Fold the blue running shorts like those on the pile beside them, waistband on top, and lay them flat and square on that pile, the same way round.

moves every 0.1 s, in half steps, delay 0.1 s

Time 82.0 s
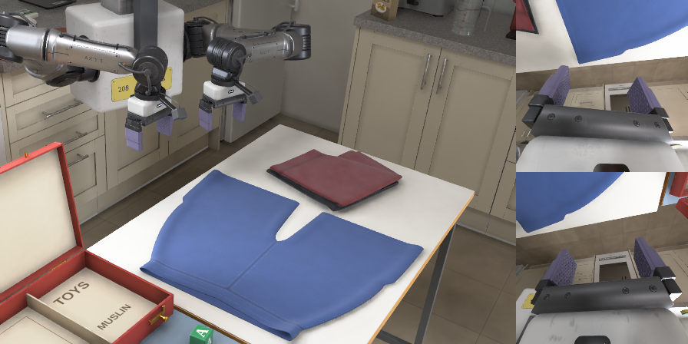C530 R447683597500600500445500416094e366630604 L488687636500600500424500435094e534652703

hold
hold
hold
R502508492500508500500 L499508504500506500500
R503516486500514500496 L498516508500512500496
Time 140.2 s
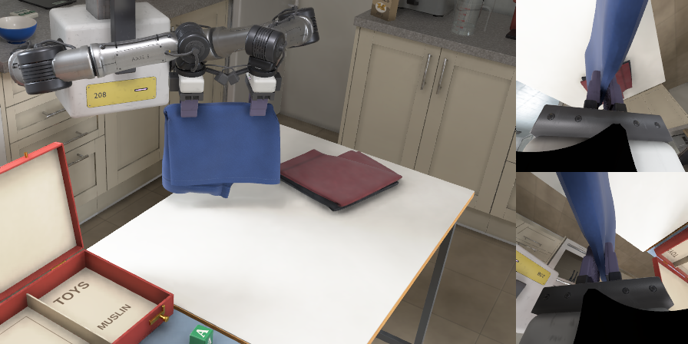C530 R467672615498599510522510403012e390643597 L508672624498599510478490597010e536639695

R493498495500484500500 L486500520500484500500
R493498496500484500500 L489500516500484500500
R494500497500488502500 L489498514500488500500
R496498497500492502500 L494498509500492500500
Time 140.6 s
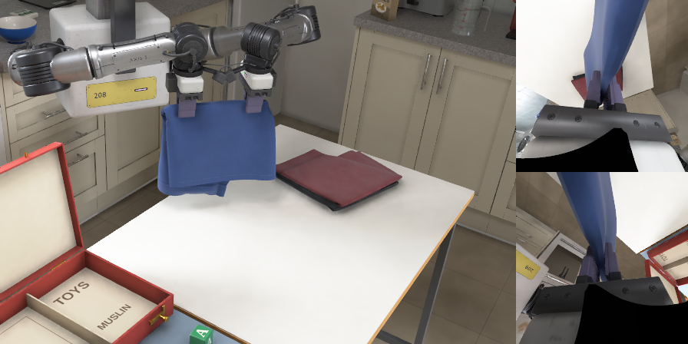C530 R466672614497599510533510406012e389644597 L506672628497599510467490594009e537639698

hold
hold
R500500500
hold
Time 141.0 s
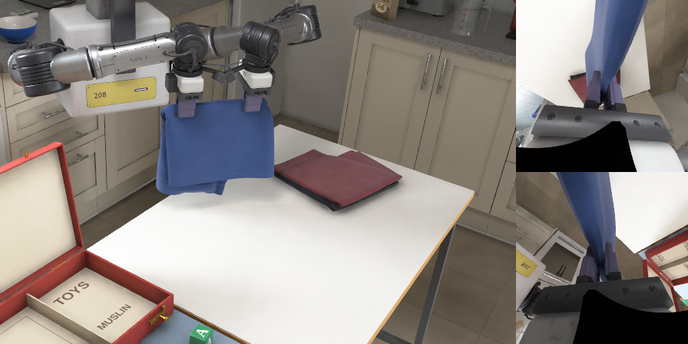C530 R466672614496599510535510407012e389645597 L505672629496599509465490593009e537639699

hold
hold
hold
hold
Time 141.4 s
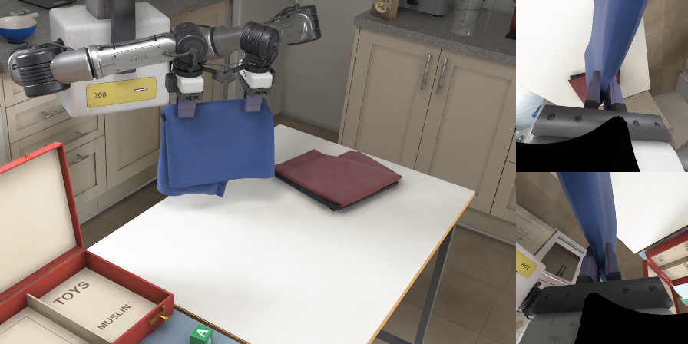C530 R466672614496599510535510407012e389645597 L505672629496599509465490593009e537639699

hold
hold
hold
hold
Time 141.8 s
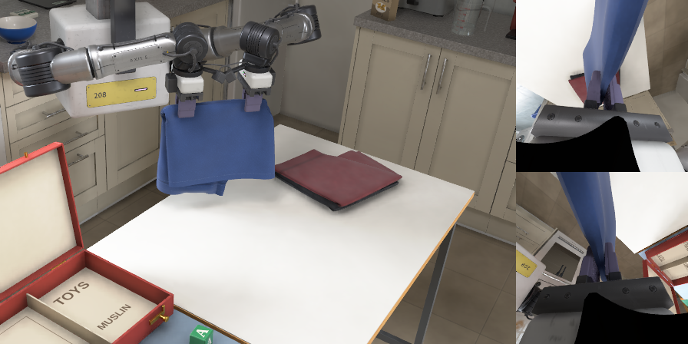C530 R466672614496599510535510407012e389645597 L505672629496599510465490593009e537639699

hold
hold
hold
hold
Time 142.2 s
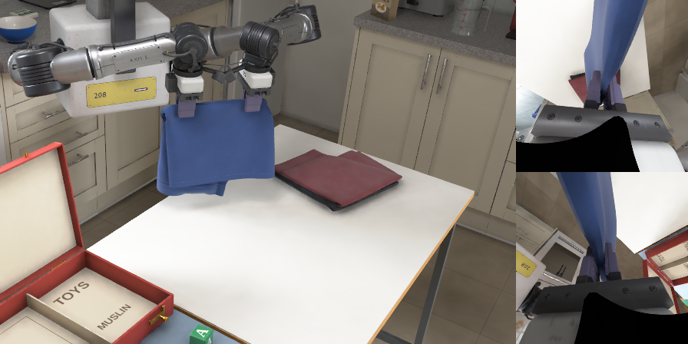C530 R466672614496599510535510407012e389645597 L505672629496599510465490593009e537639699

hold
hold
hold
hold
hold
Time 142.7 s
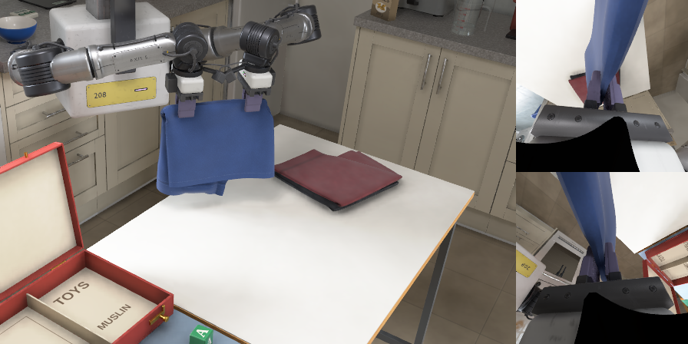C530 R466672614496599510535510407012e389645597 L505672629496599509465490593009e537639699

hold
hold
B499501501
B496508510
B490519525
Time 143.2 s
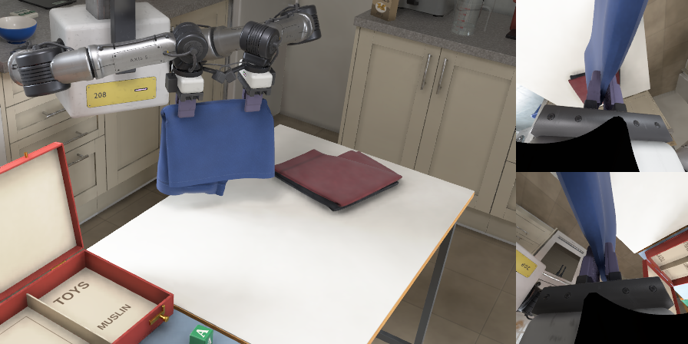C530 R466672614496599510535510407012e389645597 L505672629496599509465490593009e537639699

B483532542
B478545555
B476554565
B476559570
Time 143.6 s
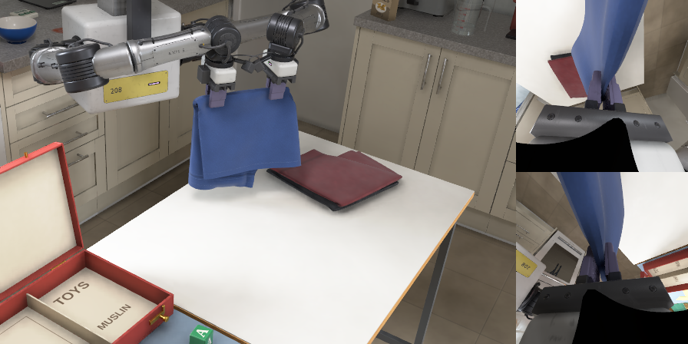C530 R487672636495599509546511412012e408645607 L524672655495599509454490588008e545639724

B479560571
L498500500 B483557566
B488549557
B493538544
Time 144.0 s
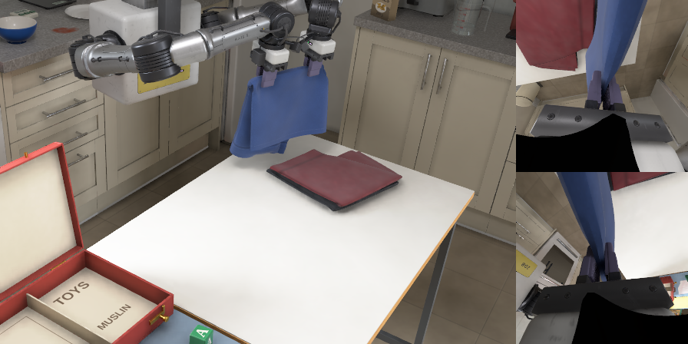C530 R518672674493599508563511423012e446645630 L550672701494599508437490577008e557639772

B496524529
hold
hold
hold
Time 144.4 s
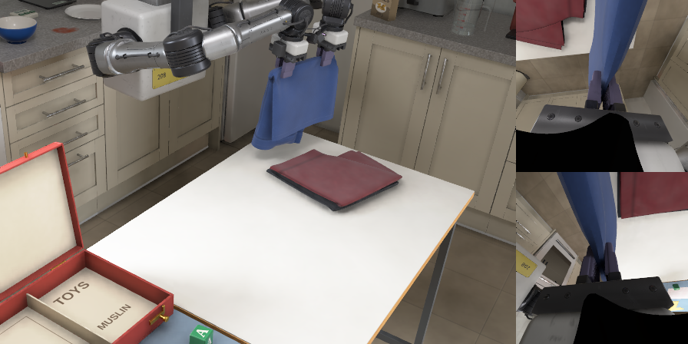C530 R528672689492599507568511427012e463645643 L558672717493599507432490573008e561639794

hold
hold
hold
hold
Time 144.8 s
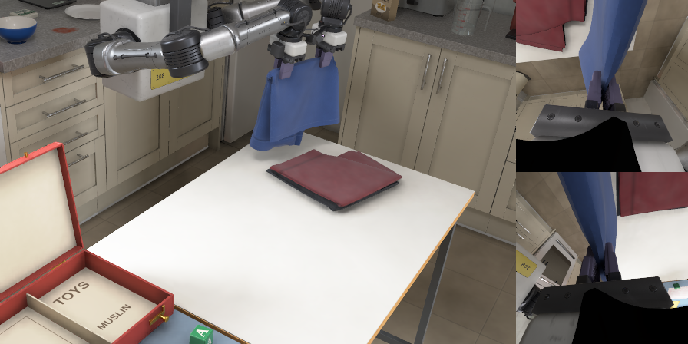C530 R527672687493599508568511427012e462645642 L558672716493599508432490573008e561639793

hold
hold
hold
R500500500
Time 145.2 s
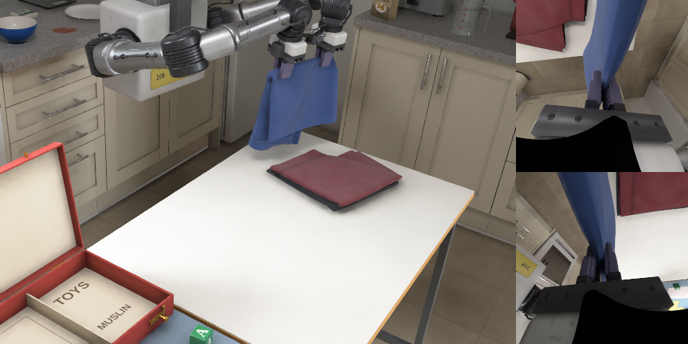C530 R527672687493599507568511427012e462645642 L558672716493599507432490573008e561639793

hold
hold
hold
hold
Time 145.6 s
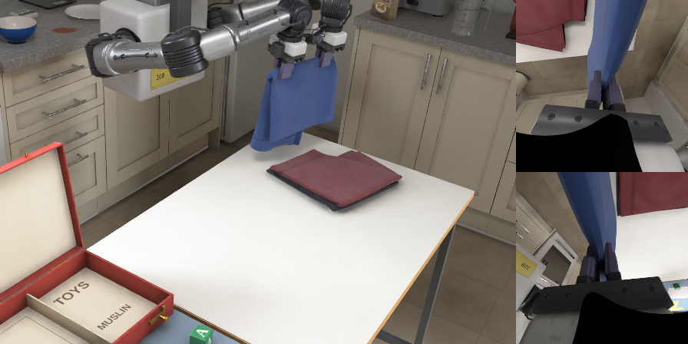C530 R527672687493599507568510427012e463645642 L558672716493599507432490573008e561639793

hold
hold
hold
hold
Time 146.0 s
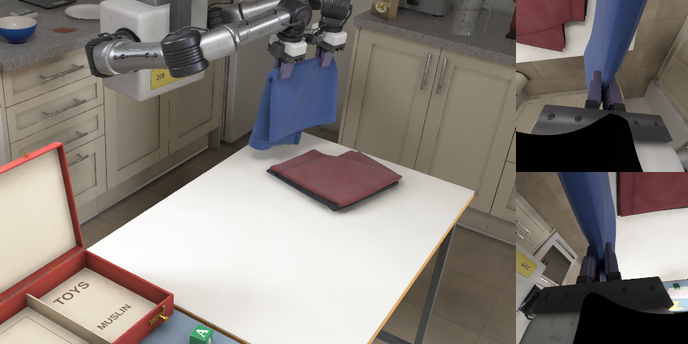C530 R527672687493599507568510427012e463645642 L558672716493599507432490573008e561639793

hold
hold
hold
hold
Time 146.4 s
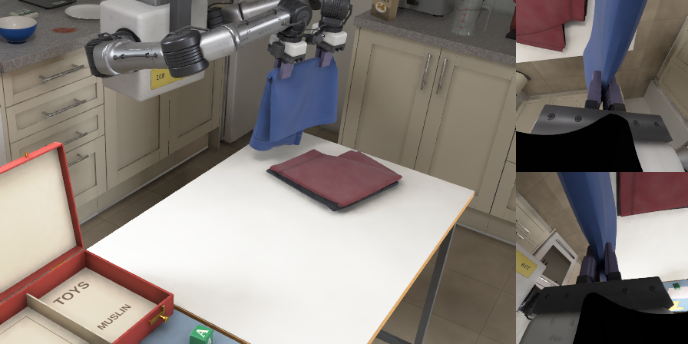C530 R527672687493599507568510427012e463645642 L558672716493599507432490573008e561639793

hold
hold
hold
hold
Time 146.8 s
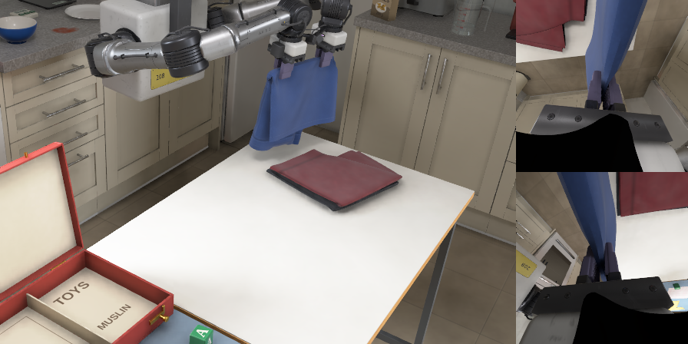C530 R527672687493599507568510427012e463645642 L558672716493599507432490573008e561639793

hold
hold
hold
hold
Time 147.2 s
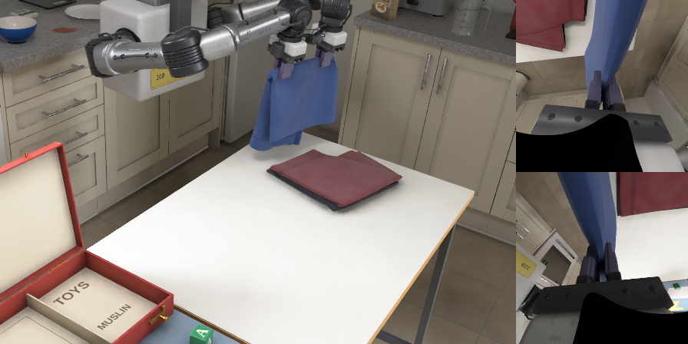C530 R527672687493599507568510427012e463645642 L558672716493599507432490573008e561639793

hold
hold
hold
hold
hold
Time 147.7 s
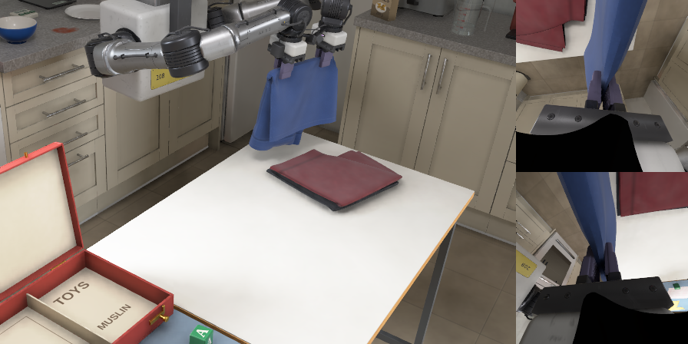C530 R527672687493599507568510427012e463645642 L558672716493599507432490573008e561639793

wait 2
R505502497 L505504497
R510506492 L509506494502500500500
R514508489502500500500 L514510491
R514510489 L514510491502498502500
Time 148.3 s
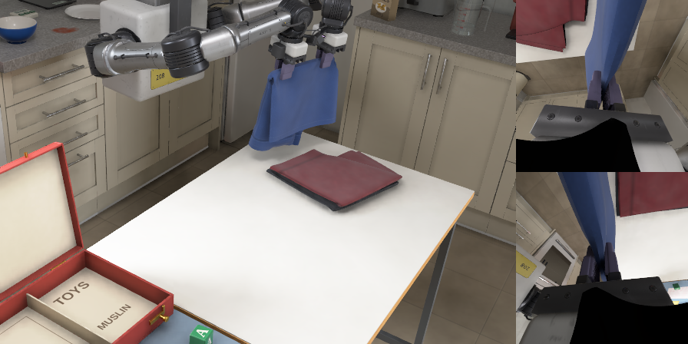C530 R528673687492599507568511427012e463645642 L559673715493599508432489573008e561639792

R514512489502500502500 L514512489
R517512487 L516512489
R519514485502498502500 L519514487502500500500
R520516483 L519516485
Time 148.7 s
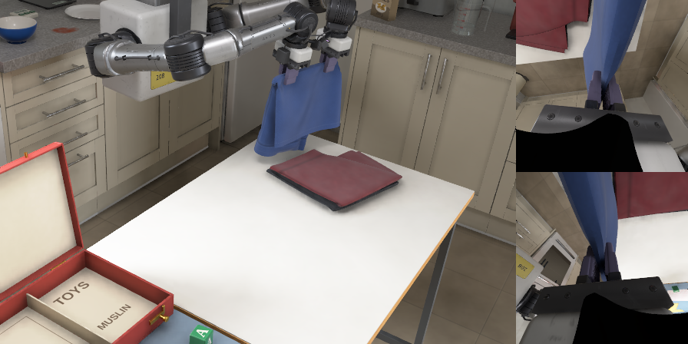C530 R531675684491599509568512428012e465647643 L561675713492599509432488572008e561641790

R518518483 L518518483502498502500
R520518481502500500500 L520518483502498502500
R520520481502500502500 L520520481
R520522480502500502500 L520522481504500501500
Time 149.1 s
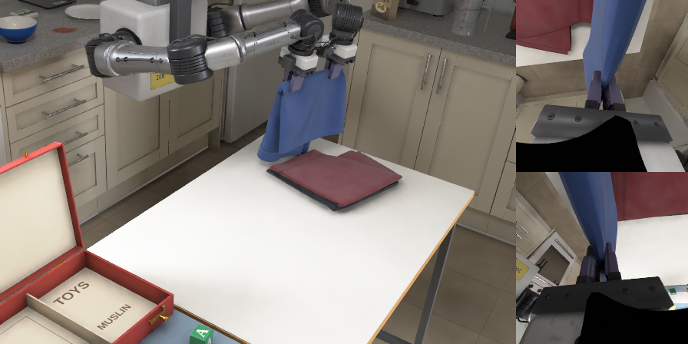C530 R535679681490599510568514428012e466650644 L565679710490599510432486572008e562643786

R520524480502500502500 L520524480504500503500
R521526478504500503500 L523526478
R521528476 L523528476502500502500e498510471
R524528472 L523528474
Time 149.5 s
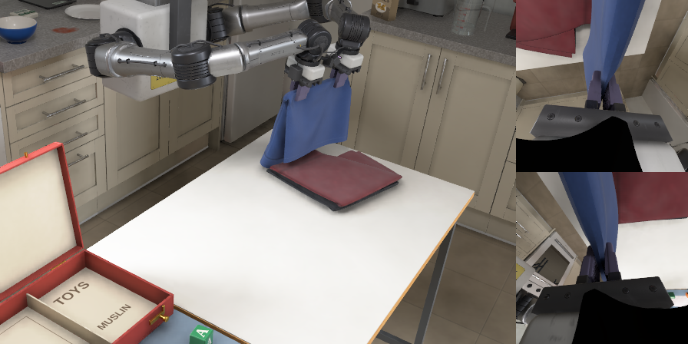C530 R539684677488599512568516429012e469654645 L569684706488599512432483572008e562646781

R529526469 L528528471
R533526466 L533528466498500498500
R536526462496500497500 L536526462
R538528461e516506522 L538526461497498495500
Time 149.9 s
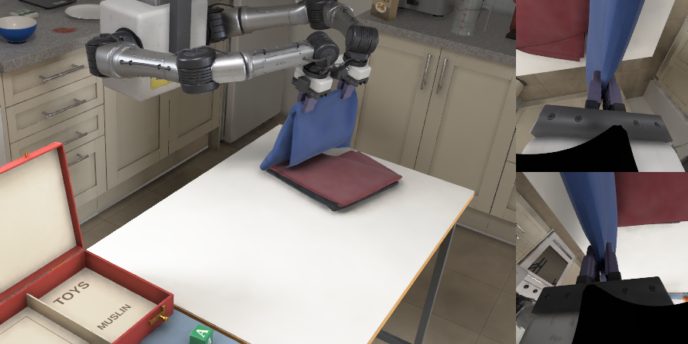C530 R545690671488599512568517429012e472657647 L575690700488599512433483572008e561649773

R539526459495502495500 L539526459495498495500
R539526459493502495500 L541528459495500493500
R539528459491500492500 L538530461493500493500
R538532461491500492500 L538532461491500492500
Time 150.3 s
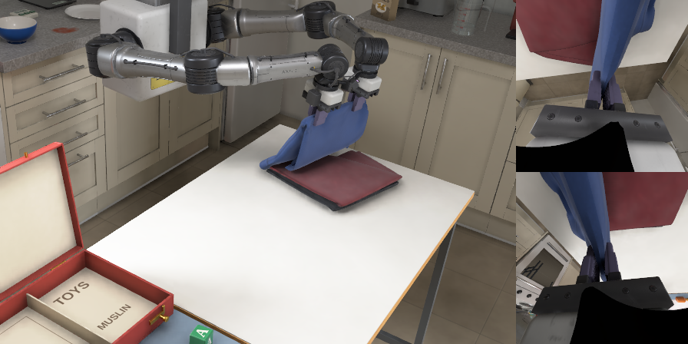C530 R552695662491599509568513428012e476659651 L583696691491599509432487572008e559654764

R536532460490500490500 L538532461490500490500e485516462
R536532462488500487500 L538532463490500488500
R536530464488500487500 L536530464488500487500
R533532466488500487500 L533532466486500487500
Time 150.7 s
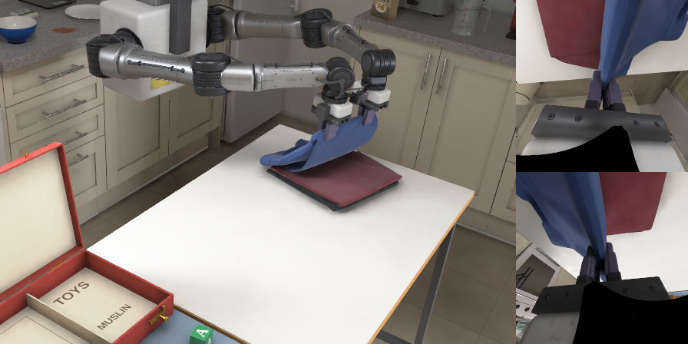C530 R560702654497600503569504427012e480663656 L590702683497600503431496573008e556658755

R530534469486500487500 L530534469486500487500
R528534471486500487500 L528534471486498487500
R526534472486500487500 L526536472488498487500
R524536472488500487500 L523534474486500487500
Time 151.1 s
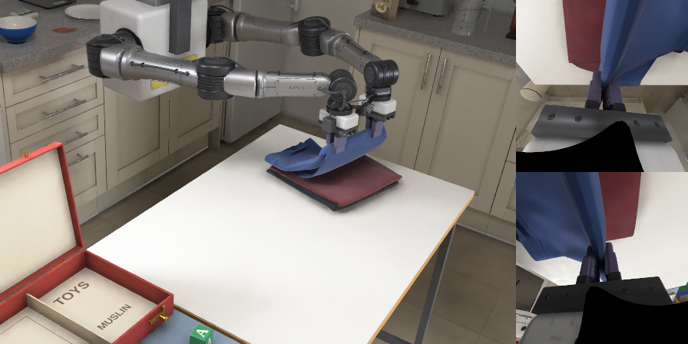C530 R566709648506600494569492428012e482667659 L597709677505600494431508572008e554663751

R523536476488500489500 L523534478486500487500
R520534480488500489500 L520534481488500487500
R517532485490500490500 L518532483490500490500
R513528484492500490500 L515530485491500492500
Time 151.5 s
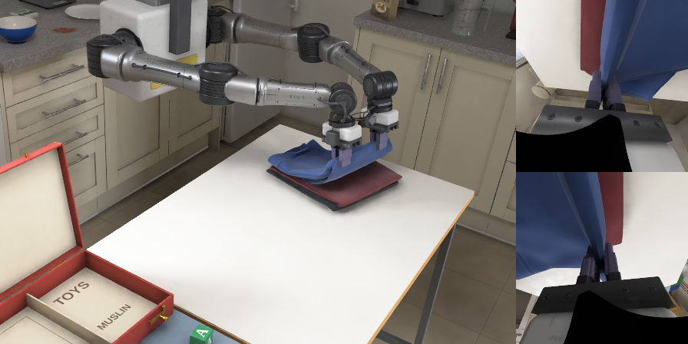C530 R571717643513598485568480429011e484671661 L601716672514598486433520571008e554668750

R511528486491500492500 L513528486491500492500
R513526488493500493500 L513528488493500493500
R510526490493500495500 L510526492493500493500
R510522492495500495500 L508522491493500495500
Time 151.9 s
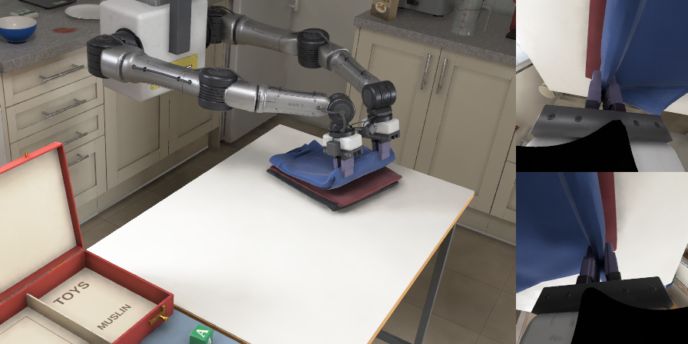C530 R573723640519596480566473430012e484675661 L604723670519596480434527570008e554672749

R508522491495500495500e502508500 L508522491495500495500e500506500
R507520493495500495500e498502498 L507520493495500495500
R503518494495500495500e499504494 L505518493495500495500
R503516496 L505516497
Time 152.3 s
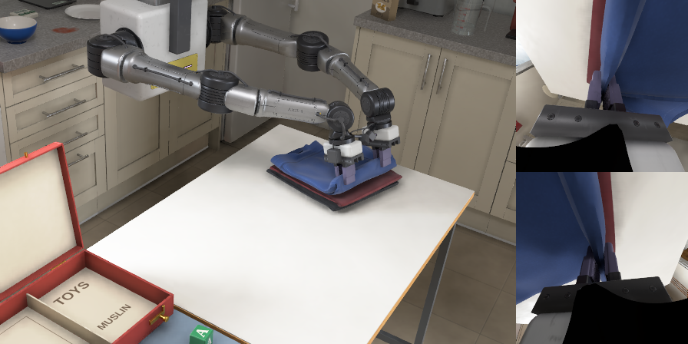C530 R575727639522595476565468432011e484677661 L605727668522595477435532569008e554674749

R502508498498500498500 L502508498498500498500
hold
hold
hold
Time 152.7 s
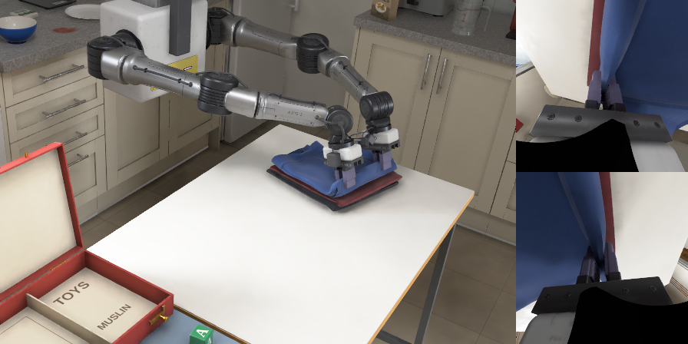C530 R575729638524594475565466432011e484678661 L606729667524594475436534568008e554676749

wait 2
R500500498500500500515 L502502498500500500518
R503500496498500498520 L503502496498500500523
R505500495 L505500495
R505498493498500498521 L507500495496500497527
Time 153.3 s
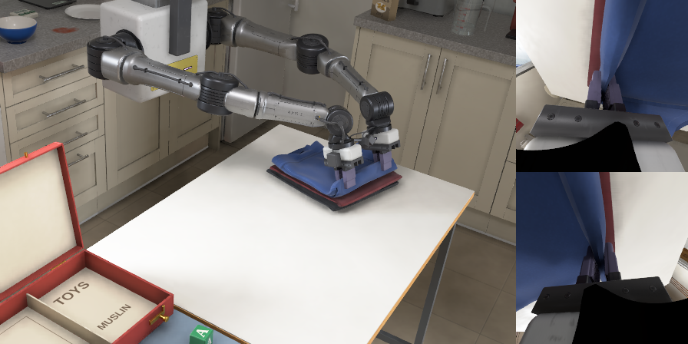C530 R575729638524594475565465432015e484678661 L606729667524594475436534568008e554676749

R507498493496500497500 L505500493
R507498493496500497506 L507498493497500495514
R507498493496500497500 L506496491497500495500
R510496492495500495500 L510496492495500495500
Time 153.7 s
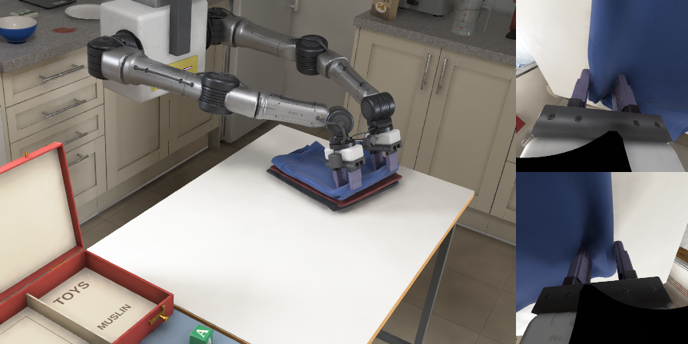C530 R577729637526593473564463433038e484678662 L607729666525593473436537568038e553677748

R512492490493500495500 L511494488495500495500
R513490486493500495500 L513492488493500495503
R511488486493500493500 L511488486493500495500
R511490488493500493504 L513488488493500493500
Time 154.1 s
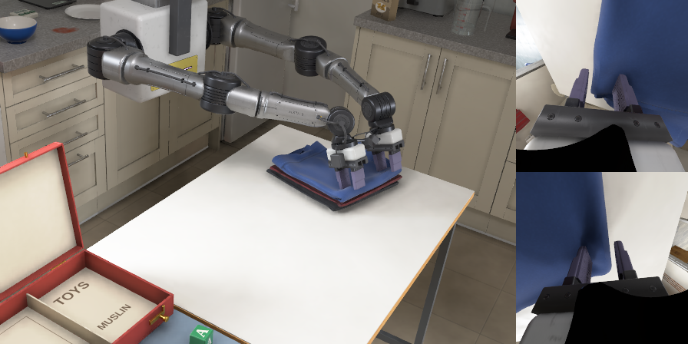C530 R579728635529591469563458434039e486679665 L609728664529591470438542566041e552677746

R511490488493500493500 L511490486493500493500
R513490488493500495505 L511490488493500493500
R512490490493500495500 L510490490493500495500
R512490490493500493500 L510490490493500495504
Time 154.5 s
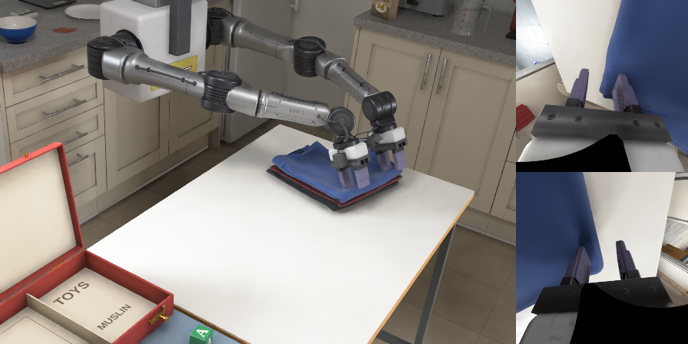C530 R581726632533588465561452436044e486678666 L611726661533588465440548564041e552677745

R508490489495500493500 L510490492495500495500
R506488491497500495500 L505488493495500495505
R505484495496500497503 L505484495
R504482499 L504482499498500498500
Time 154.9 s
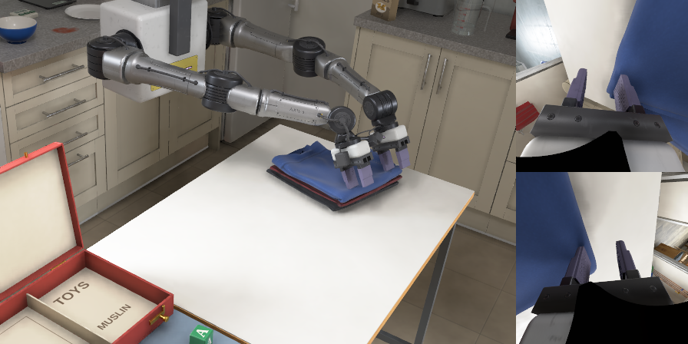C530 R583723630536585462559448438044e487678667 L613723659536585462442553562046e551677745

R502478500498500498500 L502478498498500498500
R500476498 L500474498
R501472496498500500500 L502472498
R502472498 L500472498
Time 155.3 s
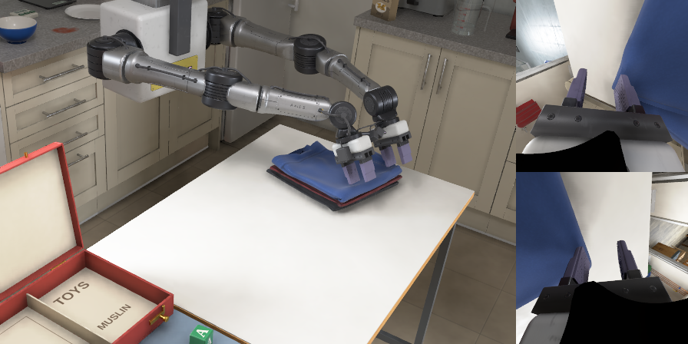C530 R583719630537584461558446439047e486676666 L614719659537584461442554561046e552675745

R500480500 L500482500
hold
R498500500
L500500500
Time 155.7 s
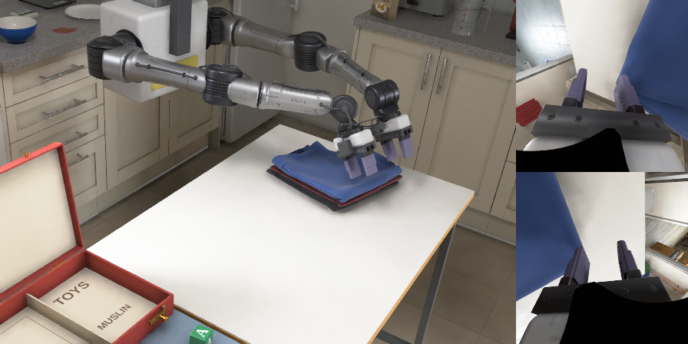C530 R583715630537584460558446439047e486674666 L614715659537584461442554561046e552673745

R500500502500500500503 L500498502500498500503
R492492500502504500500 L496492507499494504500
R482484500506506501505 L491484513499490506506
R475478501508508502500 L486478518500488508500
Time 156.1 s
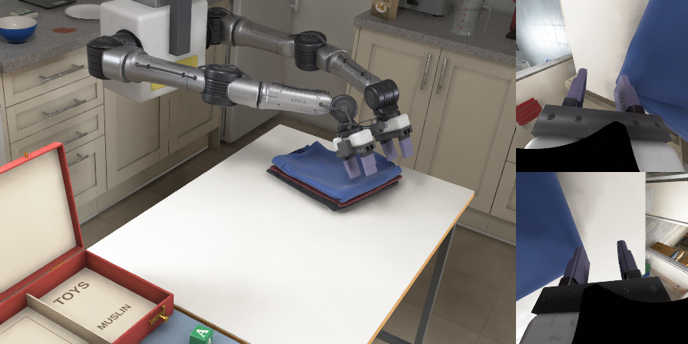C530 R583715630537584460558446439047e486673665 L613715659537584461441554560049e552672746

R471476502510508502504 L482476521500486510504e515466525
R469474504510510502500e473466462 L481476525502482513500e511464527
R465472503511510504505 L479472526501482515504e511468529
R461472502511512504500 L477472526501480515500
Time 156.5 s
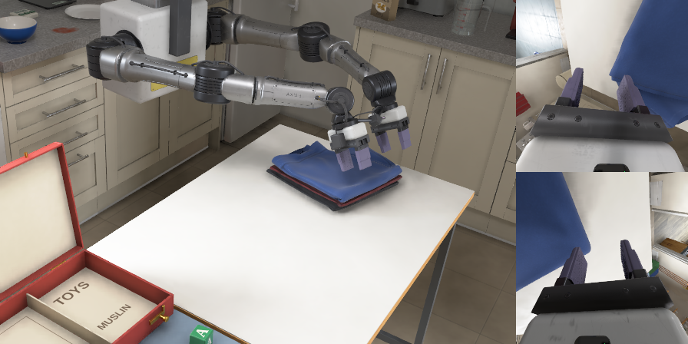C530 R577710630534587463554450432056e480668656 L610710664535587465432550553056e555666752

R458472504511512504504 L474470528501480515505
R456468508512512502500 L471470531501478515500
R454470507514512503505 L469468533501478516505
R452468507515514505500 L467468534500476518500
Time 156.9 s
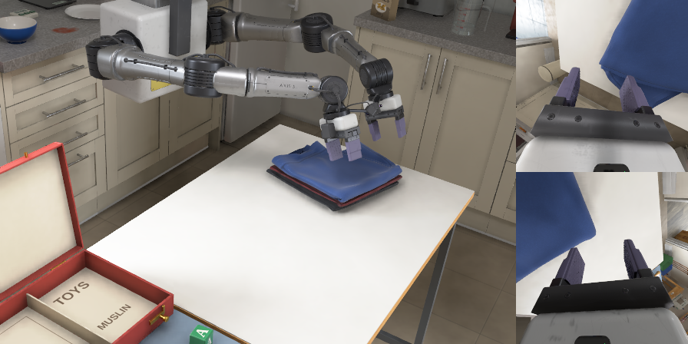C530 R569704632529590468549457424065e474661649 L605704669531590470420542543065e557660758

R449470508515514505506 L465468534500476518505
R447470510515514505500 L464470536502476519500
R443472509513516505500e459472468 L462472535503474517503
R441472509513520505500e459474470 L459474535503470515500
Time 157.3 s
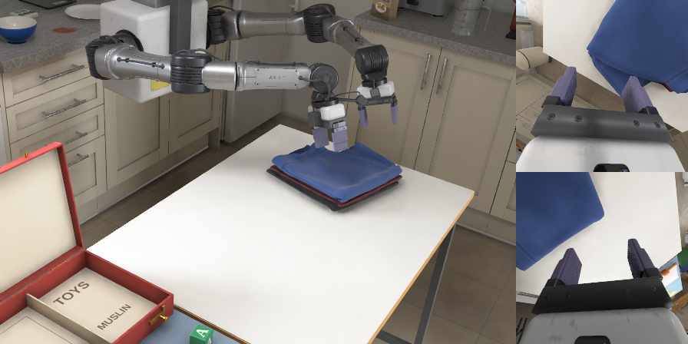C530 R558698633524594475542467416076e466657641 L598698677524594476409531528075e559655765

R441472511513526505505e460474474 L458472537504466513500
R440476513513528505500 L458474539504466513500e500468531
R438474512511528506500 L457472541504464513505e498464530
R437474512511528506500 L455474540504464513500
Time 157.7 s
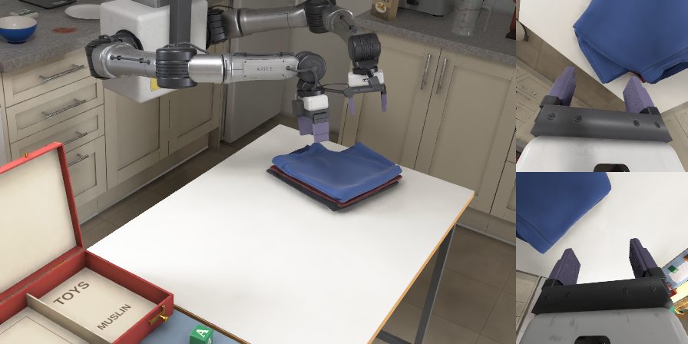C530 R546692636517596480528476407081e457651636 L590692684520596482403521507078e560649771

R438474512511528504505 L453476540506464513500
R438478514511528504500 L452478537504466511500
R438478514511526506500 L454478538504466511504
R438478514511526506500 L454478538504468511500
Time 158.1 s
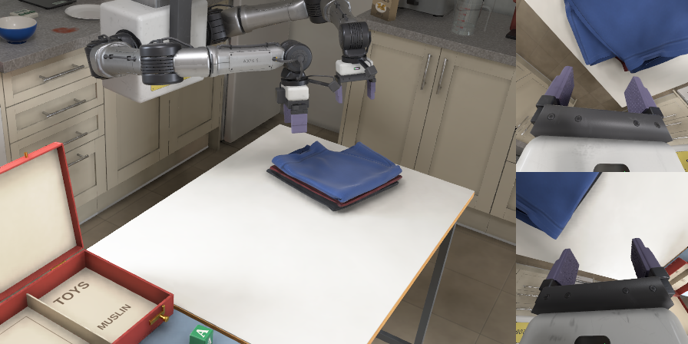C530 R534687638511598485510483402086e449648631 L580687692515598489402513483083e560644778

R440480515511524504504e456482483 L454480538504468511500
R442484515511524504500 L454482536504470511500
R442484515509524504500 L455484534504470511504e495478526
R446486514509522504500 L457484532504472511500
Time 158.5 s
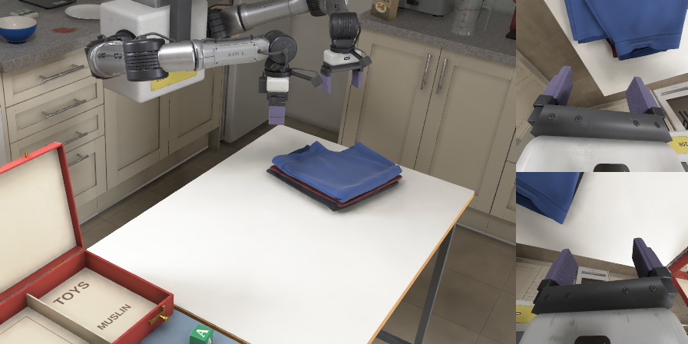C530 R521683641505599491493491401090e440645627 L571683700510599495408507461087e560640784

R448484514509520504503 L459486531504474509500
R453488513507518504500 L462488529502476509500
R455490513507518504500 L464490526502478509503
R459492510507516504500 L467490524503480507500
